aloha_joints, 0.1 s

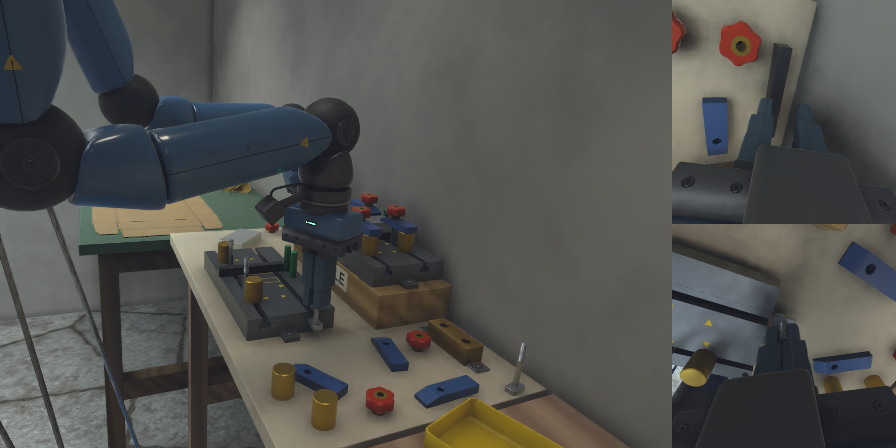R joints -10 -4 105 0 -101 -19, 409 -161 775, 0 0 -100, 48 -87 0, 6. L joints 6 16 77 2 -73 83, 605 262 763, 34 0 -94, 94 0 34, 23. Torso joints 671. Base. Camera 141 -702 1046, 45 85 -27, 89 -45 8
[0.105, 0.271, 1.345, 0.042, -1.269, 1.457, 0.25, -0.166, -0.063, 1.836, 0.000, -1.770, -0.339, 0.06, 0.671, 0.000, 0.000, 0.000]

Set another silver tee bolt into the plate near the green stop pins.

[0.104, 0.271, 1.344, 0.042, -1.269, 1.456, 0.25, -0.176, -0.060, 1.833, -0.001, -1.771, -0.289, 0.00, 0.671, 0.000, 0.000, 0.000]
